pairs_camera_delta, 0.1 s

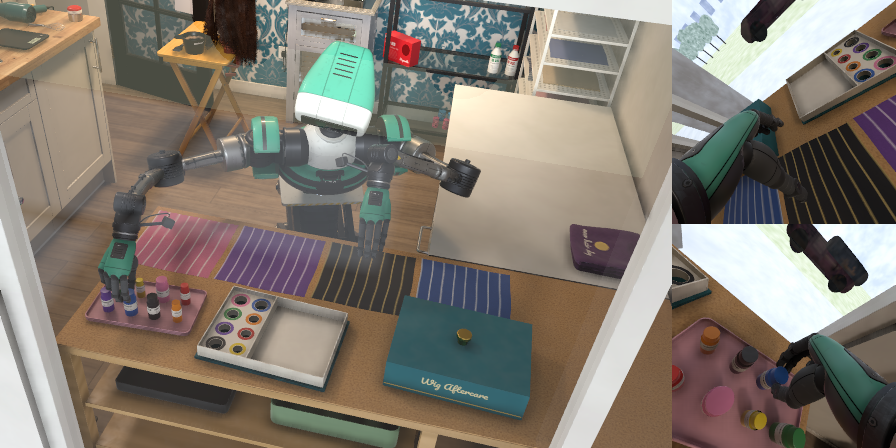R -514 169 1610, -8 80 59, -14 58 -80, 23, tips 15 26 125, 23 66 125, 6 63 126, -10 40 66, -21 39 60. L 76 38 1681, -7 80 59, 14 -58 80, 96, tips 15 12 123, 21 -106 124, 4 -106 125, -13 -107 122, -28 -104 102. Base. Camera 1993, 7 -80 -59

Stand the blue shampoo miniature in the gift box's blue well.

R: position x=+0 y=+0 z=+0 grip=-17 thumb thumb_x=+1 thumb_y=+15 thumb_z=-4 index index_x=+0 index_y=-6 index_z=-2 middle middle_x=-1 middle_y=-6 middle_z=-3 ring ring_x=+0 ring_y=+0 ring_z=-3 little little_x=+0 little_y=+0 little_z=-3 | base forward=+0 left=+0 turn_left=+0.0
